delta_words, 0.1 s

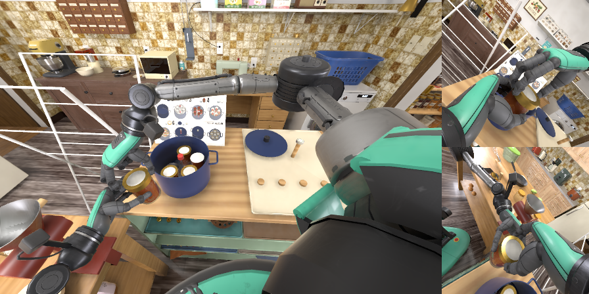R -226 333 233, 6 100 -1, -84 4 -54, 61, tips 14 8 125, 24 84 126, 6 85 125, -10 42 56, -22 41 51. L -224 375 233, 77 13 62, 63 1 -78, 56, tips 15 -12 124, 20 -82 125, 3 -83 126, -13 -83 121, -28 -80 109. Base. Head -32 42. Camera 598, 0 68 73, 100 -1 0

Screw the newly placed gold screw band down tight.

R left 2 cw 24 tipleft 1 close 15t504536493i498484498m500486497r500500500l500500500 L right 2 up 2 away 1 tipaway 0 close 15t504456486i500522496m501515497r501506499l500500500 B500500500
